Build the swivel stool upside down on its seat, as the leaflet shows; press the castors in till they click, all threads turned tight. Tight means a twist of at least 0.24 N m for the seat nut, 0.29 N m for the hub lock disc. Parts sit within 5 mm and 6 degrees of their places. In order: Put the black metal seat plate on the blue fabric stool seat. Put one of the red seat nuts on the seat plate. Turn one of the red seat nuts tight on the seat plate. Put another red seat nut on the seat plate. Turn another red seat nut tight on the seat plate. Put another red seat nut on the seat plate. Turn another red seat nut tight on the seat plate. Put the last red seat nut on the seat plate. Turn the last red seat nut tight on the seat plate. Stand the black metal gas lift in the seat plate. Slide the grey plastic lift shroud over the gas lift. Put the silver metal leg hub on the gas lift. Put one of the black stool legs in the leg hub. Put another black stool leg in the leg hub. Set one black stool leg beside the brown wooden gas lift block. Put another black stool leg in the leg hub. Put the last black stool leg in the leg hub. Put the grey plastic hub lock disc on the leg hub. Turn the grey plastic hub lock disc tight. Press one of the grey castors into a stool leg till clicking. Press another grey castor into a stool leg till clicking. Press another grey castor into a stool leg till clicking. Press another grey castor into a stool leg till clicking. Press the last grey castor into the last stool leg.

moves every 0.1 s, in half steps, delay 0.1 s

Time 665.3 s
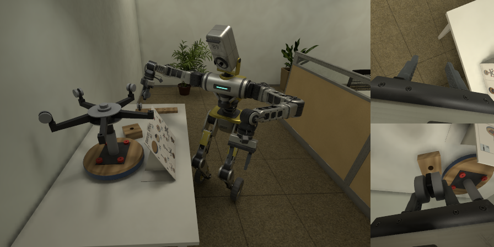C530 R431639571469594483547500412040e467615647 L558651413483594471415501552062e630605465

R520458404500536500500
R521462403499536499500
R521464403499538499500
R523464401500538500500e472462377
R524466400500534500500e490444384
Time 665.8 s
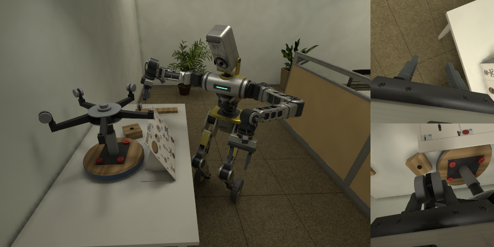C530 R437628544466594495513500401040e449609615 L558651413483594471415501552062e630605465

R527466400500526500500e503440394
R527470400499516499500e513442403
R527470400497508500500e525436411
R527470400e535432415
R527470397e546432415
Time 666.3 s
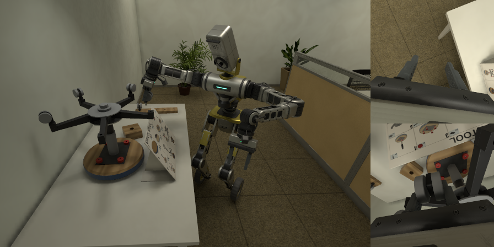C530 R444619517466594502495500400040e451593586 L558651413483594471415501552062e630605465

R527470397500498500500e557438411
R526468398e563458405
R523470404e561480410
R514484440
R505498480
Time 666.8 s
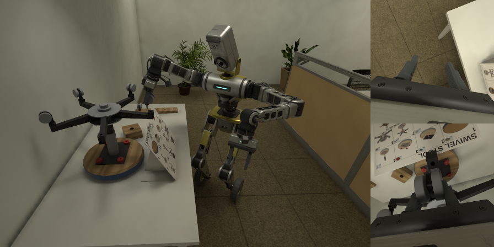C530 R451611490466594502495500400040e467579561 L558651413483594471415501552062e630605465

hold
hold
hold
hold
R508502500498500487500
R515504498498500476500
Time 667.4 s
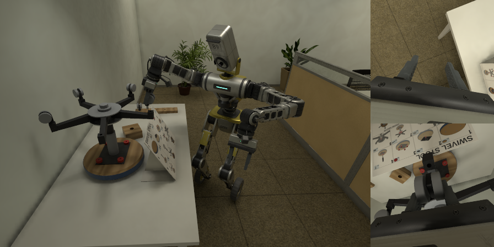C530 R451611490467594501495500400040e468579558 L558651413483594471415501552062e630605465

R513508498498500479500
R507514498500500489500
R503516500
R500514500
R500512500
